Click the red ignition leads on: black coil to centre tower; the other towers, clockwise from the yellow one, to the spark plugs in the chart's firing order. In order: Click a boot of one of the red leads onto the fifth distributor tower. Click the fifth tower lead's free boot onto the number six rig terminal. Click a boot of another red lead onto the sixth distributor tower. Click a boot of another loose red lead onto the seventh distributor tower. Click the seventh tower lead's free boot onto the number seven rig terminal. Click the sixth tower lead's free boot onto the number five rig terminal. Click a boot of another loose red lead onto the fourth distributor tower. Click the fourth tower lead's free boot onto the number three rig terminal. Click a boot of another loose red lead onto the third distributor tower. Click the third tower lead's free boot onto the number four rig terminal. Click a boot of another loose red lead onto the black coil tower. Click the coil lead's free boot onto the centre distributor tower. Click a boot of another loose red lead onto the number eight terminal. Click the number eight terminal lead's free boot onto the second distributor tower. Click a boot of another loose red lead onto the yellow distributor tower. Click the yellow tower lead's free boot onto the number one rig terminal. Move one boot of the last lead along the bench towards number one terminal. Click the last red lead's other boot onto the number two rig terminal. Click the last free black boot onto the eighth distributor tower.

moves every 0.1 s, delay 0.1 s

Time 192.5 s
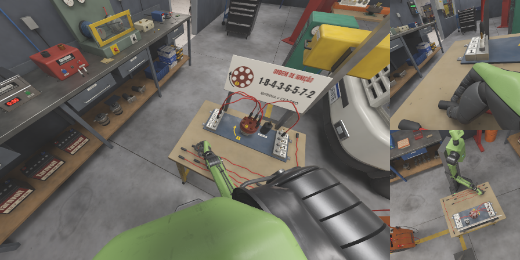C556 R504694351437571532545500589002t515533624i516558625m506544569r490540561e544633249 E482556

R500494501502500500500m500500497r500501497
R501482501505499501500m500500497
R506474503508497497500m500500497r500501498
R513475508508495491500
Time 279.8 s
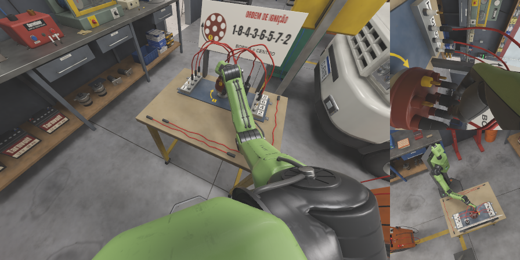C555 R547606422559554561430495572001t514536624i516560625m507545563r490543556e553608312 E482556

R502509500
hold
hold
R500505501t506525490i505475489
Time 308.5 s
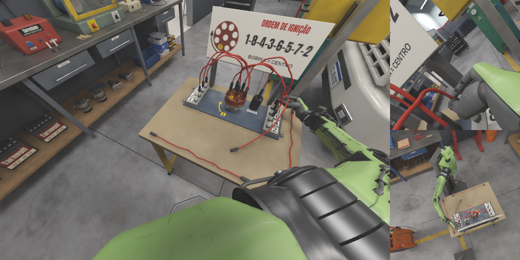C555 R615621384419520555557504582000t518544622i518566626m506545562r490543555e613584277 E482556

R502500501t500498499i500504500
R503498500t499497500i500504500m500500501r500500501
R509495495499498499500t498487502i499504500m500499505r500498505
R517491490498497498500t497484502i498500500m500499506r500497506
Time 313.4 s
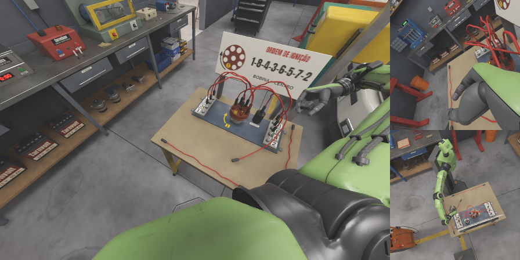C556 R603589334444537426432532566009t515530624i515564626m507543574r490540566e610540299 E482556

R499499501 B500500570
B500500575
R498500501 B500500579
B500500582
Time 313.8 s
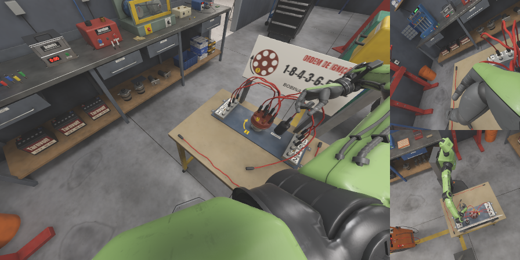C556 R602588334445537426432532566009t515530624i515564626m507543574r490540566e609540299 E482556

B500500582
B500500581
B500500577
R500499499 B500500573
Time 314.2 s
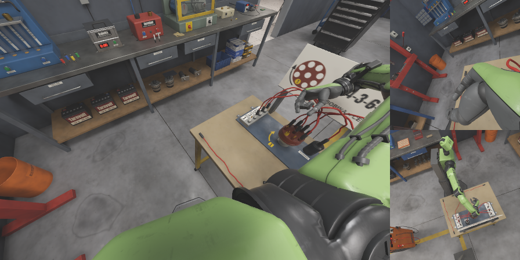C556 R602589334445537426432532566009t515530624i515564626m507543574r490540566e610540299 E482556

B500500566
B500500558
B500500549
R501500499 B500500539
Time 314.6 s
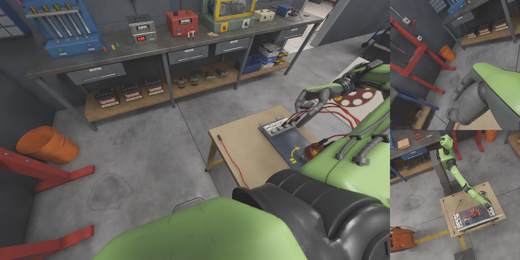C556 R602588334445537425432532566009t515530624i515564626m507543574r490540566e610540299 E482556

B500500528
R501500499 B500500516
R502500499 B501500505
B507500500
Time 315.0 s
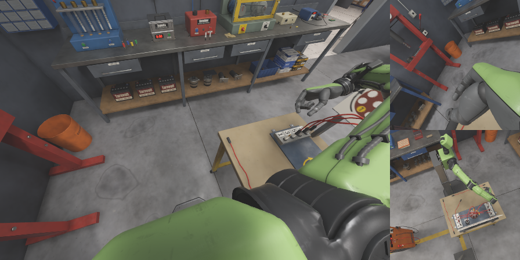C556 R602588334445537425432532566009t515530624i515564626m507543574r490540566e610540299 E482556

B517500499
B528500499
B538500500
B546500500
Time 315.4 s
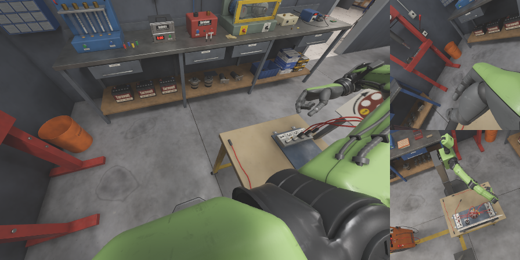C555 R603588334444538426432532567009t515530624i515564626m507543574r490540566e609540300 E482556

B554500500
B560500500
B565500500
B568500500
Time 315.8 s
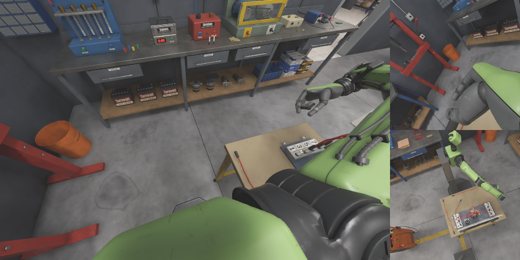C555 R603588334445538426432532567009t515530624i515564626m507543574r490540566e609540300 E482556

R499500501 B571500500
B572500500
B570500500
B567500500
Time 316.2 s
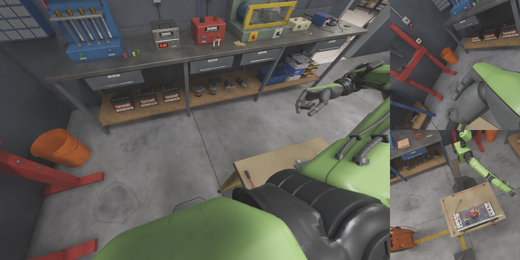C556 R603588333445537426432532566009t515530624i515564626m507543574r490540566e610540299 E482556

B563500500
B557500500
B550500500
B542500500
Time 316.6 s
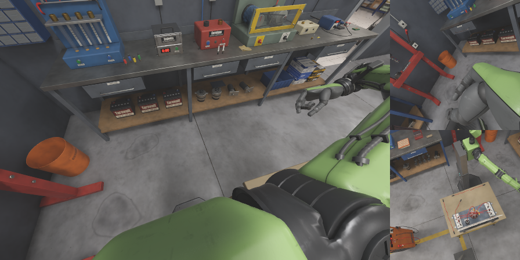C556 R603588333445537426432532566009t515530624i515564626m507543574r490540566e610540298 E482556

B534500500
B524500500
B513500500
B504500498
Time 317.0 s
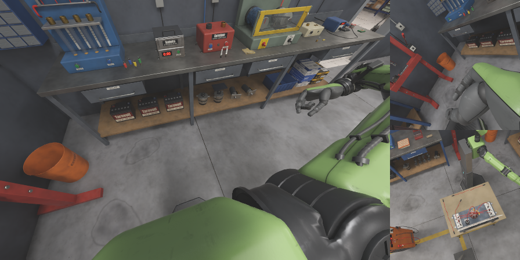C556 R603589333445537425432532566009t515530624i515564626m507543574r490540566e610540298 E482556

B500500492
B499500482
B499500470
R501501500 B500500460
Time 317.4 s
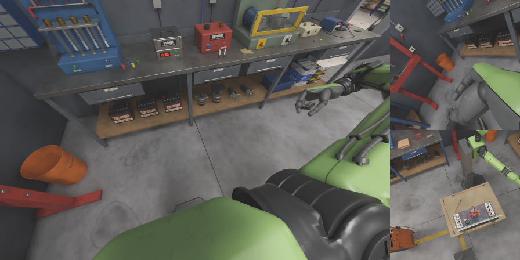C556 R603588333445537426432532566009t515530624i515564626m507543574r490540566e610540298 E482556

B501500452
B500500444
B500500436
R501499499 B500500429
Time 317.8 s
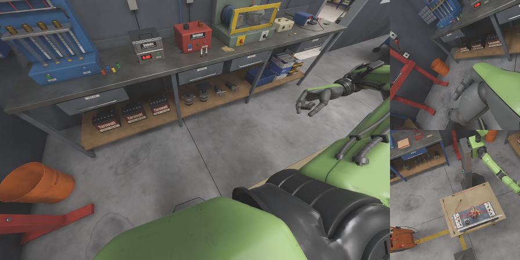C556 R603589333445537426432532566009t515530624i515564626m507543574r490540566e611540296 E482556

B500500424
B500500420
B500500418
B500500416
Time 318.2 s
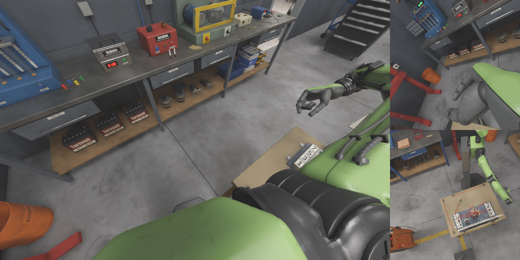C556 R603589333445537426432532566009t515530624i515564626m507543574r490540566e610540299 E482556

B500500416
B500500417
B500500420
B500500425
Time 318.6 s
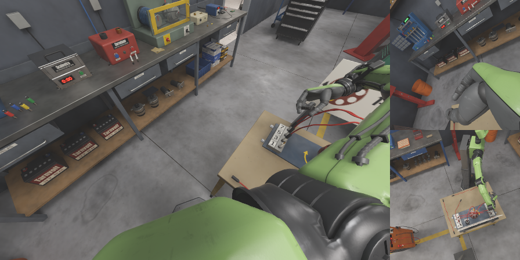C556 R603589333444537426432532567009t515530624i515564626m507543574r490540566e610540299 E482556

B500500430
B500500436
B500500443
B500500452
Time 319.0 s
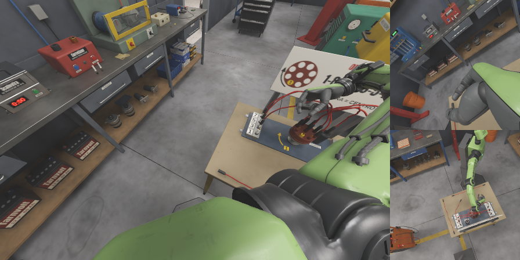C556 R603588333444537426432532567009t515530624i515564626m507543574r490540566e610540299 E482556

R498500501 B500500462
R498500501500500500500 B500500472
B500500482
B500500492
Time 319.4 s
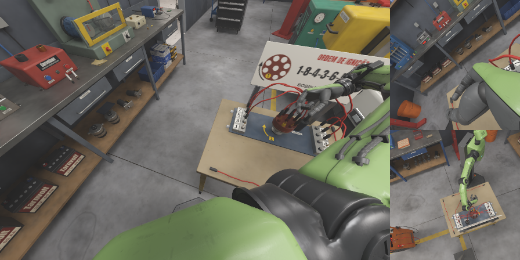C556 R603589333444537426432532567009t515530624i515564626m507543574r490540566e610540299 E482556

R498500501
hold
hold
hold
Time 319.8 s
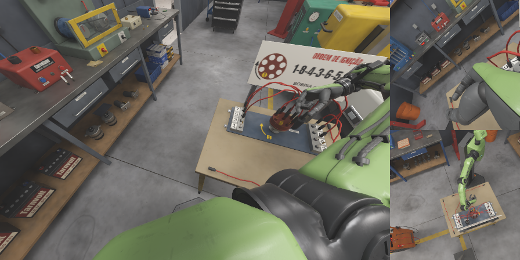C556 R603589334444537426433532567009t515530624i515564626m507543574r490540566e610540299 E482556

hold
R508519496507503500500
R516538491514506499500
R522551486518507498500
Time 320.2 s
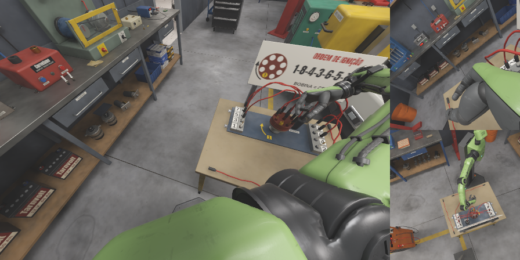C556 R605594333443542430434528570009t515530624i515564626m507543574r490540566e611541298 E482556

R525554483519507496500
R525554481518508494500
R523552480517507493500
R522550478516506492500
